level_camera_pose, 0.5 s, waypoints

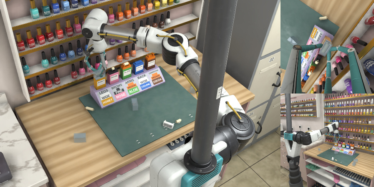R -161 1042 1255, -2 100 3, -55 -4 84, 17, tips 0 -24 197, 4 10 194, -4 10 194. Base. Camera 1192, 2 68 73, 100 -4 0
R460760564498600503445496584017t500500500i500500500m500500500 B500500500

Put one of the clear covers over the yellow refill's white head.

R460761564498600503445496584035t500539485i472476481m528476481
